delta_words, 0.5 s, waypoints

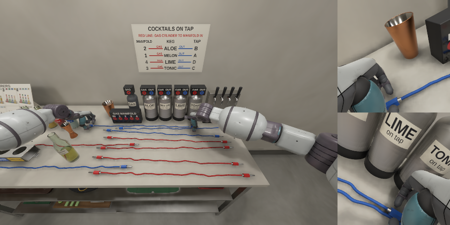R 177 600 591, -1 100 -3, 3 3 100, 15, tips 24 34 133, 26 83 136, 8 54 93. L -582 601 609, 11 99 -2, 2 -2 -100, 14, tips 24 -34 133, 26 -83 135, 9 -54 93. Base. Head 0 38. Camera 607, 0 62 79, 100 0 0

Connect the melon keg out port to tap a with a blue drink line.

R down 8 tipaway 0 open 1t500500500i500500500m500500501 L right 1 down 8 tipaway 0 open 1t500500500i500500500m500500501 B500500500
